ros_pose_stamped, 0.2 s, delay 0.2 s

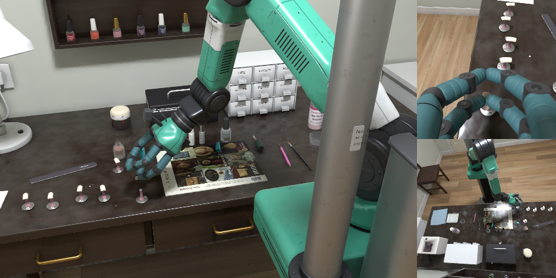R 429 380 848, -8 74 -67, 99 10 0, 0, tips 18 -6 146, 18 6 147, -18 6 147, -18 -9 147. Camera -458 405 1459, 83 -19 -52, -23 -97 -1
pose: {position: {x: 0.4293, y: 0.3799, z: 0.8479}, orientation: {x: -0.611, y: -0.678, z: -0.274, w: 0.302}}
gripper: {position: 0.0000}
thumb: {thumb_x: 0.0184, thumb_y: -0.0064, thumb_z: 0.1461}
index: {index_x: 0.0184, index_y: 0.0062, index_z: 0.1469}
middle: {middle_x: -0.0184, middle_y: 0.0061, middle_z: 0.1471}
ring: {ring_x: -0.0184, ring_y: -0.0088, ring_z: 0.1467}

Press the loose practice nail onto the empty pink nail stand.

pose: {position: {x: 0.4312, y: 0.3586, z: 0.8314}, orientation: {x: -0.669, y: -0.621, z: -0.300, w: 0.277}}
thumb: {thumb_x: 0.0184, thumb_y: -0.0027, thumb_z: 0.1448}
index: {index_x: 0.0184, index_y: 0.0014, index_z: 0.1450}
middle: {middle_x: -0.0184, middle_y: -0.0003, middle_z: 0.1444}
ring: {ring_x: -0.0184, ring_y: -0.0033, ring_z: 0.1443}
